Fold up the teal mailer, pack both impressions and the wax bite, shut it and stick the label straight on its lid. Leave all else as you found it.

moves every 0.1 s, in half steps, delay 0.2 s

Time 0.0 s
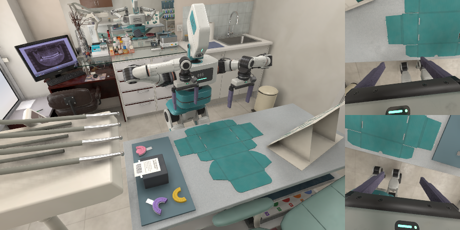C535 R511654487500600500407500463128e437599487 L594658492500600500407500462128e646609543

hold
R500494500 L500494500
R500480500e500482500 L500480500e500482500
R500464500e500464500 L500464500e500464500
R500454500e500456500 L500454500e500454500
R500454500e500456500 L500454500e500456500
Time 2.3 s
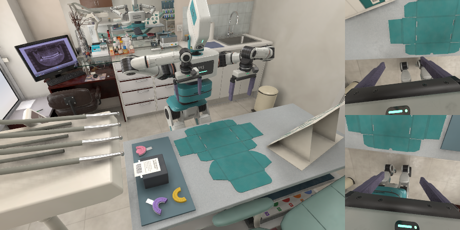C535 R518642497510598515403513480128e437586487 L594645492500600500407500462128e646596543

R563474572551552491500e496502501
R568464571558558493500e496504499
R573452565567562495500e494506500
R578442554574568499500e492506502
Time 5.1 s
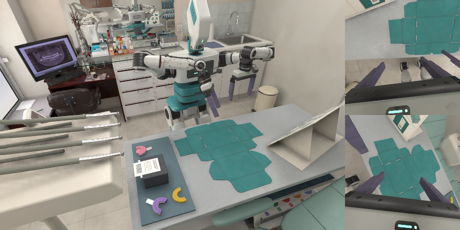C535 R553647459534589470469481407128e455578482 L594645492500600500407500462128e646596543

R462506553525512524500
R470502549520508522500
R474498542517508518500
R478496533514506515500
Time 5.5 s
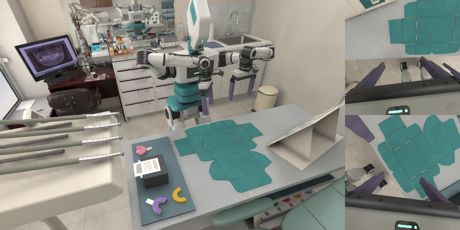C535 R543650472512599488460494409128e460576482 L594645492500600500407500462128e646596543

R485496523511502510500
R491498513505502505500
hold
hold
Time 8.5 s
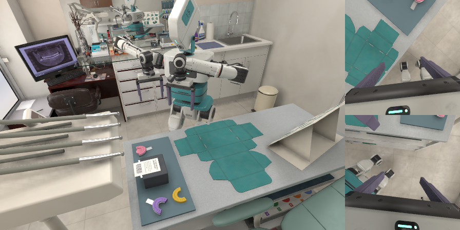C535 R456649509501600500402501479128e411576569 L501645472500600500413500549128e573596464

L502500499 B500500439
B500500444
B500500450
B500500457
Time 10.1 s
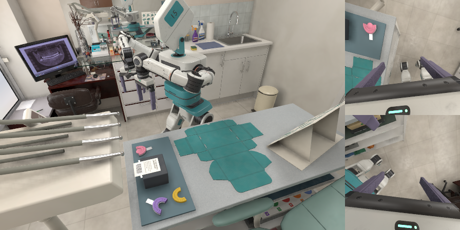C535 R424649531500600500401500517128e404576603 L451645480500600500437500578128e516596446

B543500500
B530500500
B514500500
B502500502
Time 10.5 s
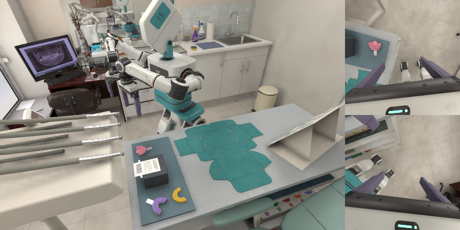C535 R407649518501600500401500517128e386576589 L435645467500600500437500578128e498596432

B498500508
B498500516
B500500524
R499500498 B501500532
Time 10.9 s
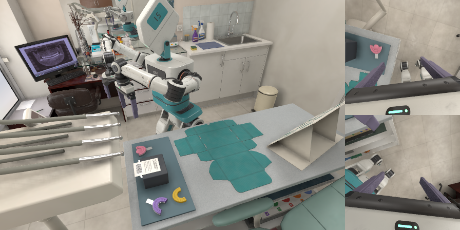C535 R404649514500600500401500516128e383576586 L432644464500600500437500577128e496596430

B501500539
L501500498 B500500546
R502500499 B500500552
B500500558
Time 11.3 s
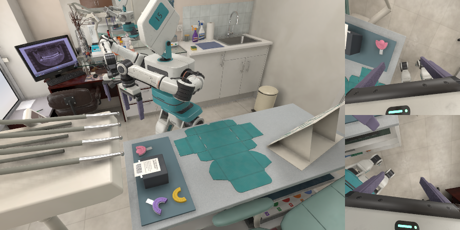C535 R408649506500600500400500507128e381576576 L440645458500600500430500571128e508596430

R502500499500498500500 B500500563
B500500568
R500500500 B500500573
B500500576
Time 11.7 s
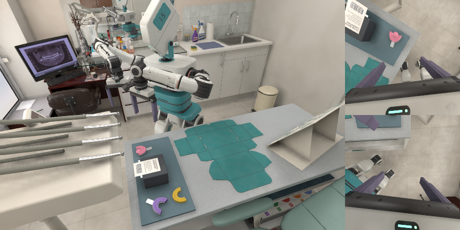C535 R418649491500600500401500489128e379576555 L458645450500600500418500558128e529596434

B500500578
L502500501 B500500581
B500500582
R502500499 B500500583
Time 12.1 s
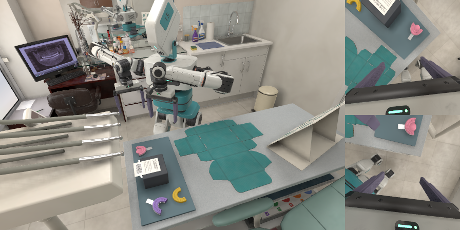C535 R434649475500600500406500466128e381576528 L482645444500600500407500538128e555596445

B500500583
B500500582
B500500580
B500500577
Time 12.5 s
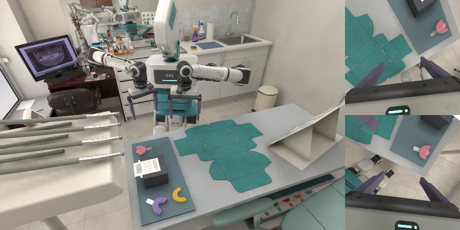C535 R456649462500600501418500443128e392576501 L511645444500600500401500513128e581596464

B500500574
B500500571
B500500567
B500500562
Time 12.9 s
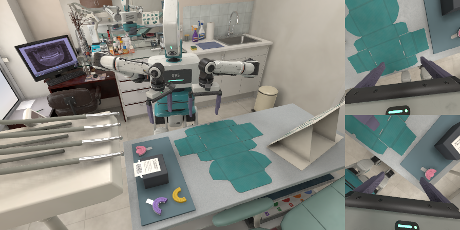C535 R478649455500600501433500426128e407576478 L536645451500600500401500490128e600596486

L498500499 B500500556
R498500501 B500500550
B500500543
B500500537
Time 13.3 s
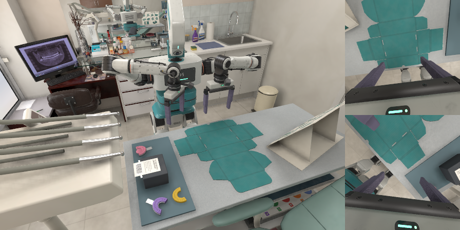C535 R496649454500600500447500415128e423576462 L553645459500600500404500473128e610596507

B500500529
R499500498 B500500522
R498500499 B500500514
L498500499 B500500506
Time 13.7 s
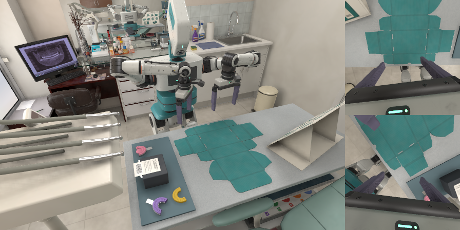C535 R509649455500600500459500409128e434576454 L565645468500600500408500460128e615596521

hold
hold
hold
hold
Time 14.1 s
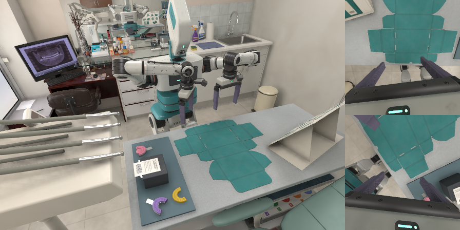C535 R511649455500600500461500408128e436576453 L567645470500600500409500458128e615596524

R525516522494486502460 L490526470493504519460
R549530545488470503460 L480554439483510538460
R562536554487464506460 L481564428481510544460
R561534552486464504500e584488511 L477560428481510546500
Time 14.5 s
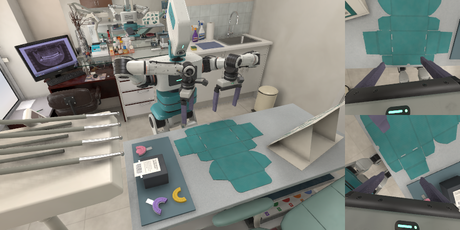C535 R514651458499600497468497405128e439576453 L565648465491600496409490460128e616599524

R558536553487464499500e581490516 L473558429481510546460
R559536553487464499478e579496518 L476560434481510546460
R561538552487466499500e580500522 L482568449483510546460
R558542549487466497500 L487572468485508543460
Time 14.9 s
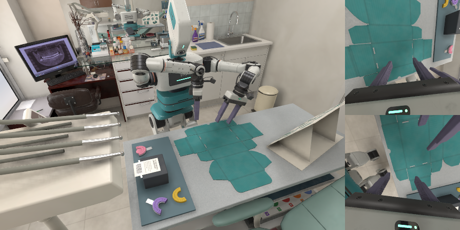C535 R526658468499599488492488401088e457573455 L560660452461591487414459469074e621615525

R545554538486464495500 L492546484489504528467
R532562527489466497500
R516542514493480498500
hold
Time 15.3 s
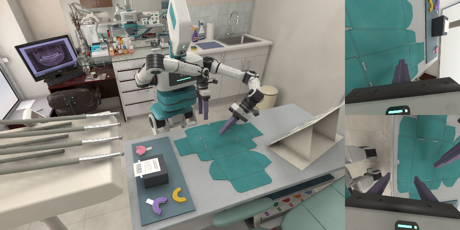C535 R539670479505597477521476405085e474575459 L557673444435574482429433480000e621631528

R500500500
hold
hold
R500500500
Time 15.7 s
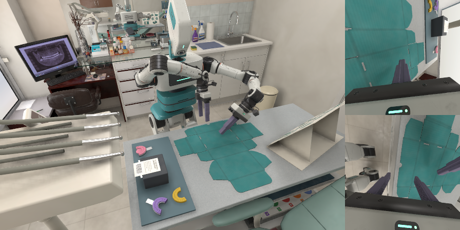C535 R540674480507597475526474407085e478576460 L557673444436574482429433480000e621631528

L500508500
L500542500
L498576501
L498572501
L500544500
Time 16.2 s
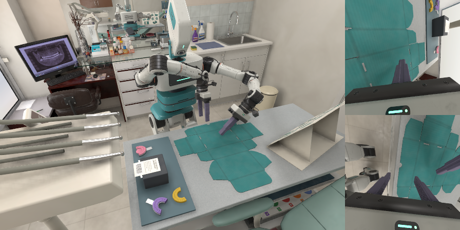C535 R540673480507597475526474407085e478576460 L557675444436574481428433480000e621633528

L502522499
hold
hold
hold
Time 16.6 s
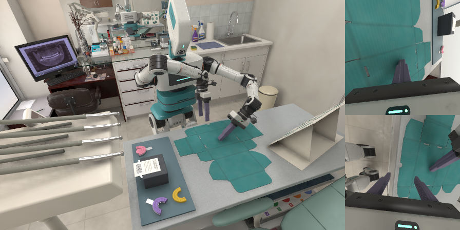C535 R540673480507597475526474407085e478576460 L557685444435573481429432480000e620637529

hold
R501528498 L496520516
R499556498e520520497 L492520531
R499568498e527524499 L489520544
R500562500 L488520547
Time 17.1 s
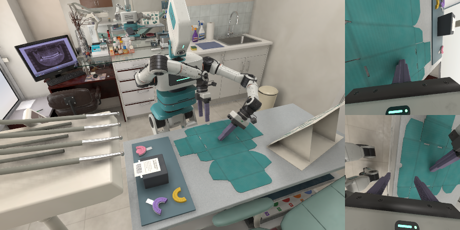C535 R540676480507597475526474407085e479578460 L557685444435573480429432481000e621638530

R500538500 L490520534
L495520520
hold
hold
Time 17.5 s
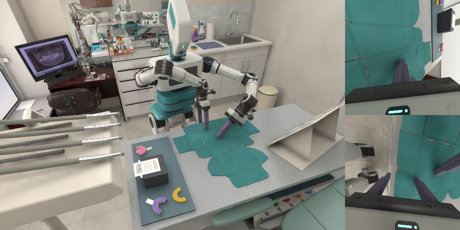C535 R540688480507597475526474407085e484583459 L555685450435573479429432481000e624638535

hold
hold
R503500489
R505500480
R506500482
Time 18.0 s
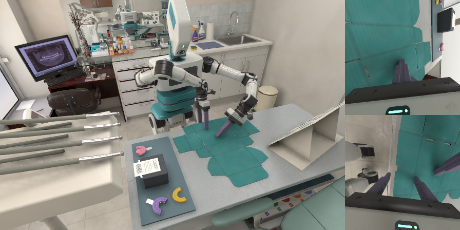C535 R540688480507597475526474407085e484583459 L555685450435573479429432481000e624638535

R505500488
R503496495
R501490498
R501482498
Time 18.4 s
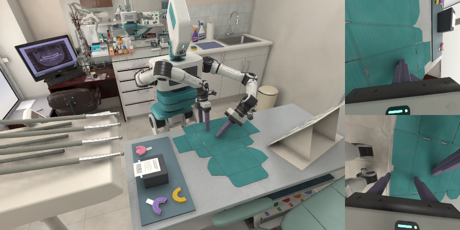C535 R541688477507597475526474407085e483583458 L555685451435573479429432480000e624638536

R501476496
R502470491
R503466487
R507462480
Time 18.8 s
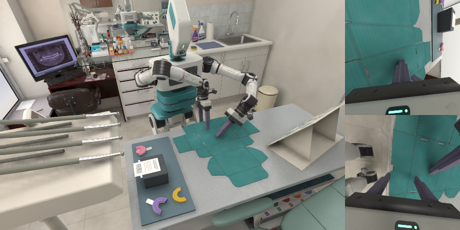C535 R541684477507597475526474407086e481582458 L555685451435573479429432481000e624638535

R509460473e480482501
R511462464 L498520509
R513466455 L498520507
R515476446500500500500
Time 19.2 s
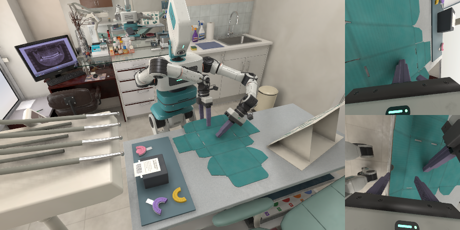C535 R542677474506597476526475407087e478579458 L555685451435573479429432481000e624638535

R516486442504500501500 L499520504
R516496442509502502500
R517506446513502503500 L499520502
R515516448516500504500 L500520500
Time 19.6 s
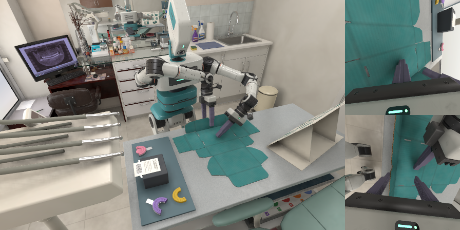C535 R544671465506597479527478406086e474580455 L555685451435573480429432480000e623638535

R513522449516500504500e506536484
R512528453511502503500e508530490 L499520498
R510530458505500503500 L499520498e498494492
R508530467 L499520498e498494492
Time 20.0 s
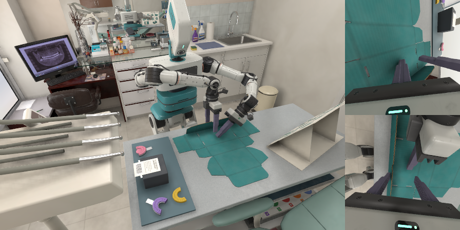C535 R547673455503600491527490404086e473588451 L555685450435573480429432480000e623638535

R507530473 L501520498e496502493
R505528478 L501520498501502498500
R503530481498502499500
R504528482496502499500
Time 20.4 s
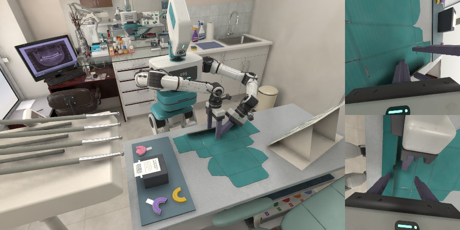C535 R549677449502600495528494404087e475592450 L555685450435573481429432480000e623637534

hold
hold
hold
hold
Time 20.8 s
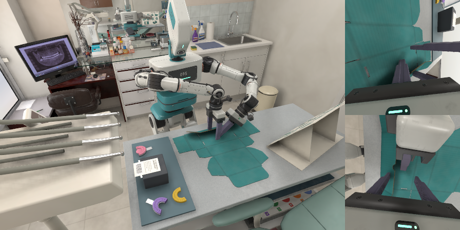C535 R549678448502600496527496404087e475594449 L555685450435573481429432480000e623637534

hold
hold
hold
hold
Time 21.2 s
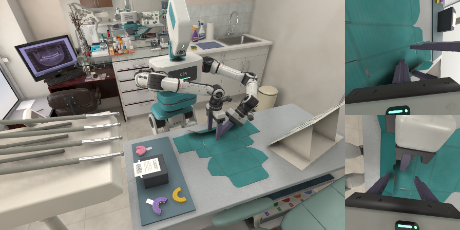C535 R549679448502600496527496404086e475594449 L555685450435573481429432480000e623637534

hold
hold
R499496496
R497478505
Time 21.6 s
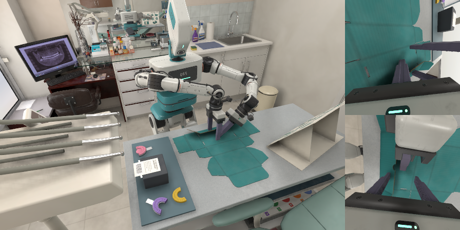C535 R549679448502600496527495404086e475594449 L555685450435573481429432480000e623637534

R494466522489500499500
R490462540484500496500 L500520500
R485470554480500493500e492442525
R480476559480500493486e494440531
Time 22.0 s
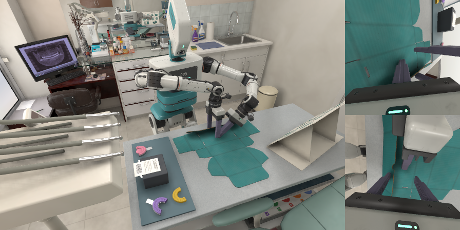C535 R548674451502600493527492404086e474590450 L555685450435573481430432480000e623637534

R468466560
R455454557504500499500
R441462559513500501500
R433480565513500503500e450480499
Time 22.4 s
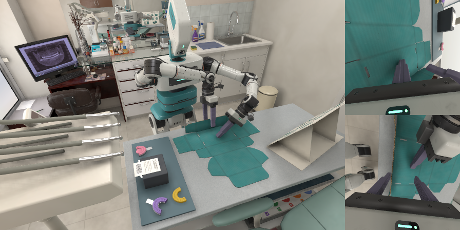C535 R543667463506598479527478406085e471578455 L555685450435573481429432481000e623637534

R429496568513500503500e454484500
R429506567513500501500e455492495
R426520557513500501500e454502489
R426536542513500503500e455512485
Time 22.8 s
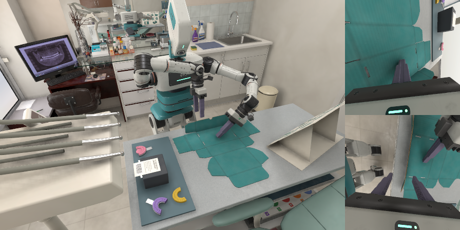C535 R531661476507599486527484405072e460573455 L555685450435573481429432481000e623637534

R441560518513500503500e465528476
R458580499511500501500e480542470
R478592494506500500500e507544473
R494590491e523542477
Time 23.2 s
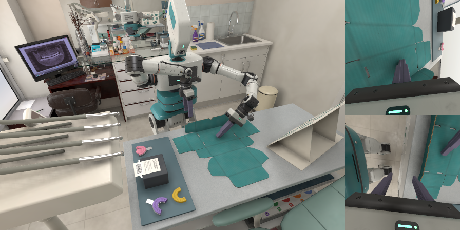C535 R516667487507600494527492404072e451576452 L555685450435573481429432481000e623637534

R499556465e502532485
R502520435e468520488
R500502436e463512493
R500500452
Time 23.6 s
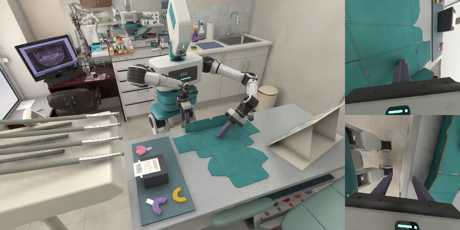C535 R512686483506600498527496404072e452585447 L555685450435573481429432481000e623637534

R504500462
R507500465
R516500465
R522502465500500500500
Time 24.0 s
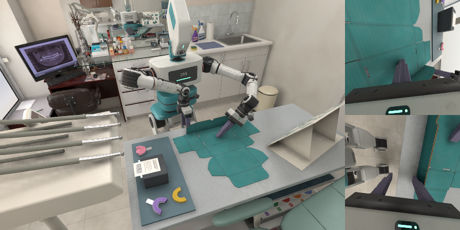C535 R512686473506600498527496404071e445587446 L555685450435573481429432481000e623637534

R533500467
R546500469
R560500478e544504501
R567502488e552502503
